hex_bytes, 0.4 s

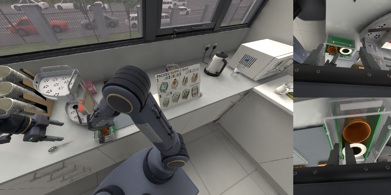R -258 617 293, -12 93 35, -95 0 -31, 12. L -449 502 205, 37 91 20, -48 0 88, 80. Base. Head -35 49. Camera 697, 0 75 66, 100 0 0

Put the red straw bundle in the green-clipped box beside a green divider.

55B70D6936DD7DA583E438047FF7FF80080080045D800800800800800
